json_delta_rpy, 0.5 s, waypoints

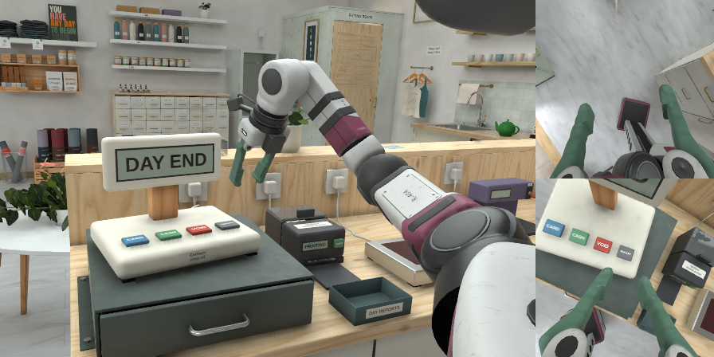R 483 -526 181, 39 -24 -89, -52 -86 0, 38. L 251 285 282, 43 2 -90, 44 -87 20, 100. Camera 138 256 378, 35 -91 -23, -93 -37 4

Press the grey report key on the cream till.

{"right": {"position": {"x": -14.6, "y": 9.7, "z": 6.0}, "rotation": {"roll": 0.4, "pitch": 0.6, "yaw": 0.0}, "grip": 1.00}, "left": {"position": {"x": 0.5, "y": 0.1, "z": -0.1}}}
